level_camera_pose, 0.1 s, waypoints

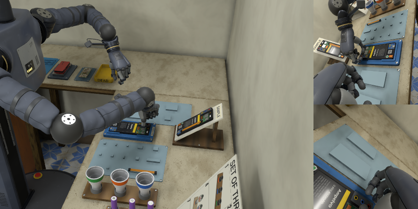R -24 816 1095, 1 100 0, 12 0 99, 10, tips 18 29 107, 18 64 108, 6 44 74, -10 40 65, -22 39 59. L -149 723 1266, 0 100 0, -57 1 82, 12, tips 17 -28 106, 17 -66 108, 6 -43 74, -10 -40 66, -21 -39 60. Base. Camera 1644, 2 55 84, 100 -3 0
R494704524501600500512500599010t500500500i500500500m500500500r500500500l500500500 L463681567500600500443501582012t500500500i500500500m500500500r500500500l500500500 B500500500

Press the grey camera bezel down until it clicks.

R495702528503598518512482598011t500499500i500499500r500500501l500501499 L463681566501600499443501582012t500501500
